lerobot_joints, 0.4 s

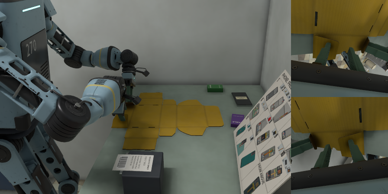R joints 52 17 -80 95 50 -57 84, 359 80 51, 9 53 -84, -14 -83 -54, 45. L joints 25 36 -28 95 70 -86 16, 383 210 52, -8 -52 -85, -14 -84 53, 45. Torso joints 519. Base. Camera 429 -948 577, 3 91 -41, 100 -6 -6
{"right_j1.pos": 51.9, "right_j2.pos": 16.9, "right_j3.pos": -80.2, "right_j4.pos": 95.1, "right_j5.pos": 50.4, "right_j6.pos": -56.5, "right_j7.pos": 83.6, "right_grip.pos": 41, "left_j1.pos": 25.0, "left_j2.pos": 35.6, "left_j3.pos": -27.7, "left_j4.pos": 95.3, "left_j5.pos": 70.2, "left_j6.pos": -85.8, "left_j7.pos": 16.3, "left_grip.pos": 41, "t1.pos": 519.4, "forward.pos": 0.0, "left.pos": 0.0, "turn_left.pos": 0.0}

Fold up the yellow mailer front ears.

{"right_j1.pos": 59.8, "right_j2.pos": 19.2, "right_j3.pos": -79.8, "right_j4.pos": 99.0, "right_j5.pos": 56.7, "right_j6.pos": -70.2, "right_j7.pos": 85.9, "right_grip.pos": 41, "left_j1.pos": 33.3, "left_j2.pos": 38.0, "left_j3.pos": -30.1, "left_j4.pos": 96.4, "left_j5.pos": 65.6, "left_j6.pos": -93.3, "left_j7.pos": 21.0, "left_grip.pos": 41, "t1.pos": 519.3, "forward.pos": 0.0, "left.pos": 0.0, "turn_left.pos": 0.0}
